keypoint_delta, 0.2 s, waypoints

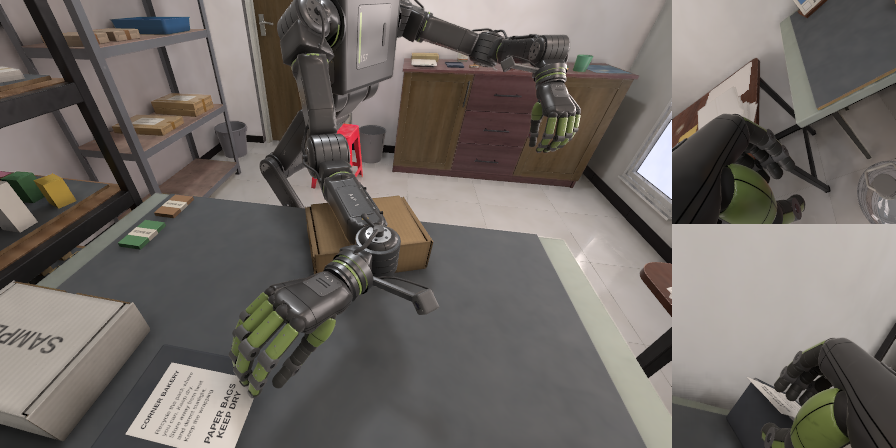R -79 346 163, -54 62 -57, -43 -78 -45, 32, tips 15 23 124, 21 70 125, 4 69 125, -12 70 122, -28 71 109. L 497 297 707, 0 100 -8, -1 8 100, 24, tips 15 -28 124, 21 -67 125, 4 -67 125, -12 -67 122, -27 -69 109. Base. Camera 437, 0 61 79, 100 1 0

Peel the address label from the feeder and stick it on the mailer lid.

R480502487499497498505508504t500504500i500496500m500495500r500495500l500495500 L500500500500500505500499496t500500500i500500500m500500500r500499500l500499500 B500500500
